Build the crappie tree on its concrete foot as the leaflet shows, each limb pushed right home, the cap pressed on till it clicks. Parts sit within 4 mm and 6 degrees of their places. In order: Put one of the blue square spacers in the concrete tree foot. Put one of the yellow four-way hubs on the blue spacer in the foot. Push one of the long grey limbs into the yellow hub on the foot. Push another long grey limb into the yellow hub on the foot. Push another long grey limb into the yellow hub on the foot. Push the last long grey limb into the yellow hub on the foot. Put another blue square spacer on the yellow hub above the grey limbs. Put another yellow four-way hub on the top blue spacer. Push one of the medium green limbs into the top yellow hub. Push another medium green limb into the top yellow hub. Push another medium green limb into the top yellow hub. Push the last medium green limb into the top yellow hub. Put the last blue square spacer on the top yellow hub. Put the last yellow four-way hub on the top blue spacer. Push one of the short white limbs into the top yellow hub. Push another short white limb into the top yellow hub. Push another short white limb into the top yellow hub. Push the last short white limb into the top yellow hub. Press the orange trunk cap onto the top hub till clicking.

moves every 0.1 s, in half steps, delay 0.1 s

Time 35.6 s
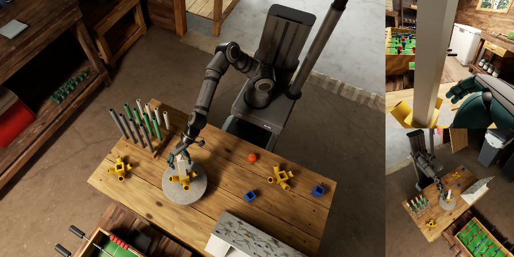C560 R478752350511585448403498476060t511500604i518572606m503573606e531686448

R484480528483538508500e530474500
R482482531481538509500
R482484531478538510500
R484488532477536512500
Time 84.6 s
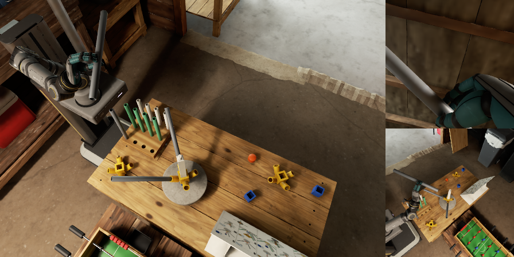C560 R425629381599484504486403480015t511527606i519554606m503554608e325675432

B500513501
R504500502 B501526502
B502539502
B502550503
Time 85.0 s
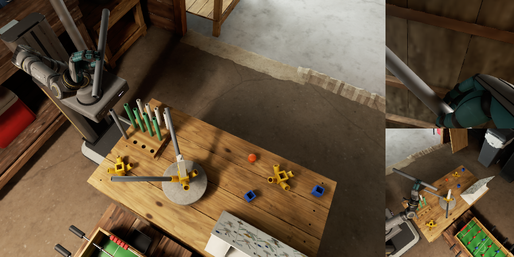C560 R426629384599484504485403479015t511527606i519554606m503554608e328675437

B502558503
B502561503
B502561503
B502558504
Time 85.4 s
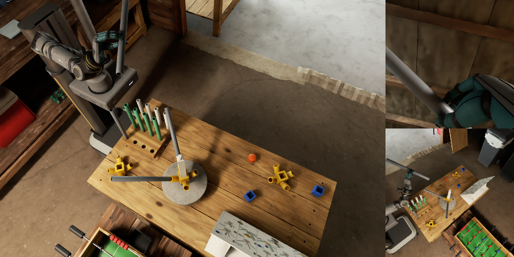C560 R442629407599484505486403479015t511527606i519554606m503554608e341675457

B502552503
B501543502
B501531502
B501517501
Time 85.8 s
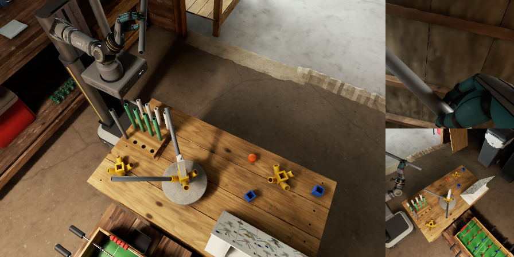C560 R454629426599485506486403479015t511527606i519554606m503554608e353675476

B500506499
B500503494
B500506487
B501510480
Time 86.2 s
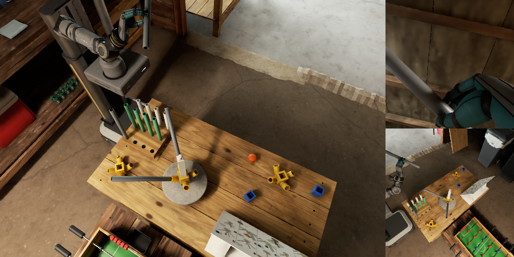C560 R457630431599484506486403479015t511527606i519554606m503554608e355675480

B501514474
B501517467
B501520460
B502524454
